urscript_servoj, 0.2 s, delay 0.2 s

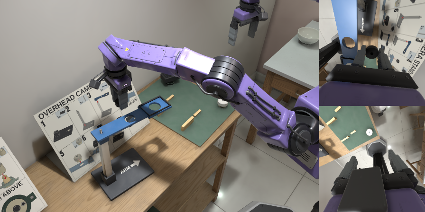R joints 151 -11 38 62 25 -107 73, 488 37 384, 0 0 -100, 0 -100 0, 94. L joints 150 33 -15 59 11 -98 -84, 508 571 301, 0 -1 -100, 100 6 0, 37. Torso joints 763. Camera -206 884 1024, 60 -40 -70, -55 -83 0
servoj([2.6432, -0.1994, 0.6671, 1.0873, 0.4371, -1.8715, 1.2768]) # right
rq_move(0) # right
servoj([2.6161, 0.5686, -0.2535, 1.0351, 0.1940, -1.7163, -1.4693]) # left
rq_move(156) # left
set_torso([0.763])

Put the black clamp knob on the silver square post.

servoj([2.6417, -0.1996, 0.6664, 1.0856, 0.4370, -1.8726, 1.2766]) # right
servoj([2.6737, 0.7104, -0.3288, 0.7790, 0.2435, -1.9911, -1.5238]) # left
rq_move(182) # left
